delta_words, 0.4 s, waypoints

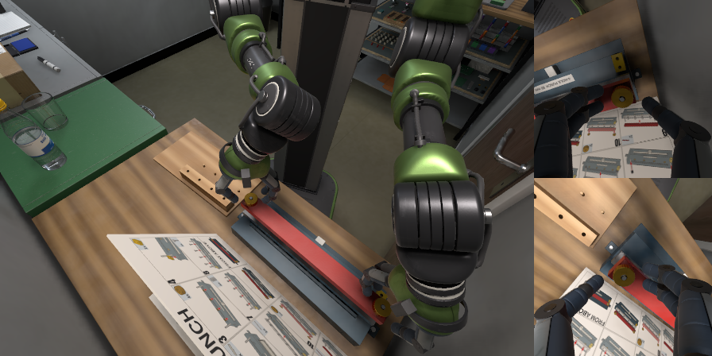R -28 474 288, 4 100 1, 99 -4 12, 49, tips 0 -34 146, 12 33 146, -12 33 146. L 207 473 73, -2 100 4, 40 5 -92, 48, tips 0 33 146, 12 -32 146, -12 -32 147. Base. Camera 604, 1 82 58, 100 -2 0

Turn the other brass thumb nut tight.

R right 12 up 56 away 13 ccw 8 close 1t500500500i500500500m500500500 L right 13 up 56 away 14 ccw 8 close 1t500500500i500500500m500500500 B500499500
